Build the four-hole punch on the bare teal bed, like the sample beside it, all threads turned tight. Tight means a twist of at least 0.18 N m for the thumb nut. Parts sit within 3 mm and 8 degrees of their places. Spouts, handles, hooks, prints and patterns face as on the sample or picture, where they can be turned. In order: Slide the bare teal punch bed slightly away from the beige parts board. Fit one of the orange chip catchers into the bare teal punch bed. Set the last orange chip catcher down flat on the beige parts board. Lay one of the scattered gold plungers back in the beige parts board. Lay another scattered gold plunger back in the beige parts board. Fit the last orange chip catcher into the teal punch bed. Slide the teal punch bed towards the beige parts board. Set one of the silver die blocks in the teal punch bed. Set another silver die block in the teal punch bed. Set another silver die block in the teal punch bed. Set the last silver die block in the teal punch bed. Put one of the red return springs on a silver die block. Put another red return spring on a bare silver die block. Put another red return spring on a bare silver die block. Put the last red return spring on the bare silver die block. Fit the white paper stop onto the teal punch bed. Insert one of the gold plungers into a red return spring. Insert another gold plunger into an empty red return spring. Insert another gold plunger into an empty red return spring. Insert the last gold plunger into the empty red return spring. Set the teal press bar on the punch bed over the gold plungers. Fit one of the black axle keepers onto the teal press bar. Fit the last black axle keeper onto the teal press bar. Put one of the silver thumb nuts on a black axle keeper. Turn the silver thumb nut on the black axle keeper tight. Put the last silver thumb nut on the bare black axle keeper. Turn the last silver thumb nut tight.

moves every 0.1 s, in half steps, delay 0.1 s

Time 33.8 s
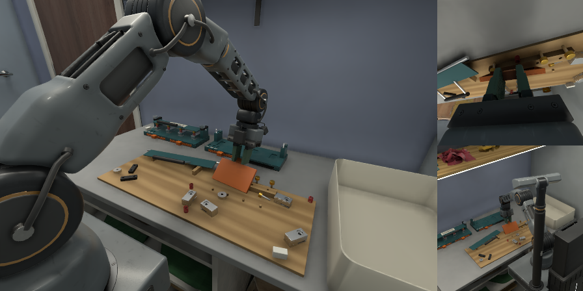C524 R520578391484597481580501440024e481489344

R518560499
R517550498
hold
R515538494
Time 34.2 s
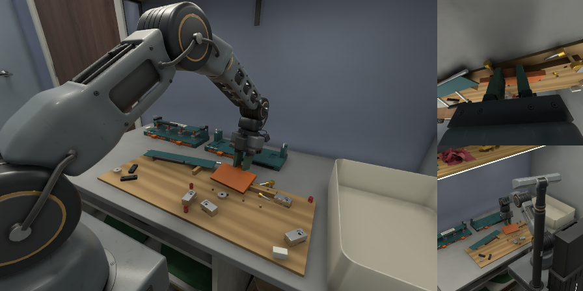C524 R521583392483596479578500437024e483493346

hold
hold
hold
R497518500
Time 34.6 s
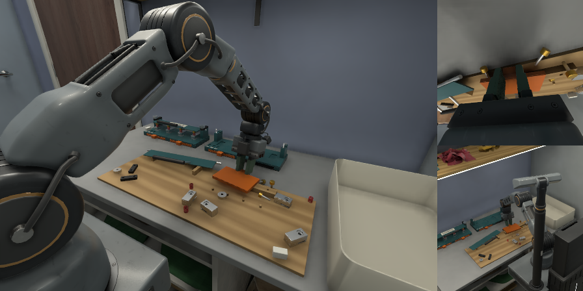C524 R523586391486597481580500440023e483493345

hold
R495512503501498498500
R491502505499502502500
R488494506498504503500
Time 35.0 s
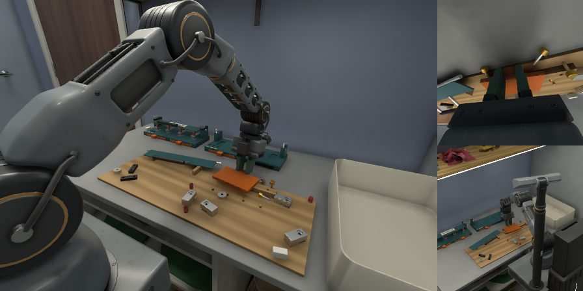C524 R523586391486597482580500440023e483492345

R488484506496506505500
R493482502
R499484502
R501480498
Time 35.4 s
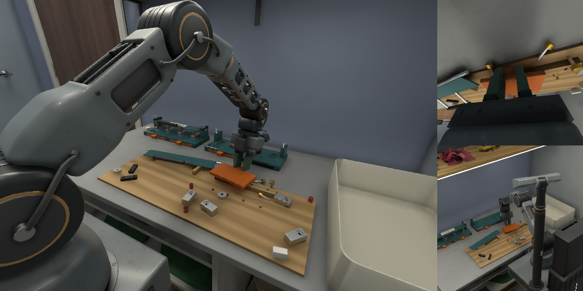C524 R521583392484597480578500438023e482492346

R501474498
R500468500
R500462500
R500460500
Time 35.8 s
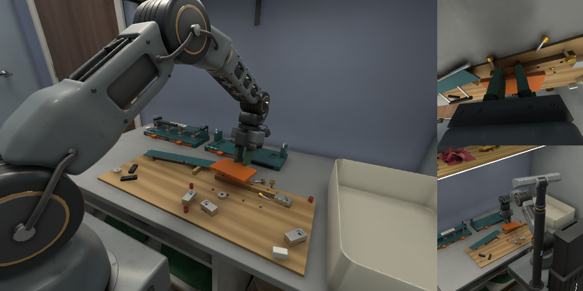C524 R521578392484597480578500438023e481490344

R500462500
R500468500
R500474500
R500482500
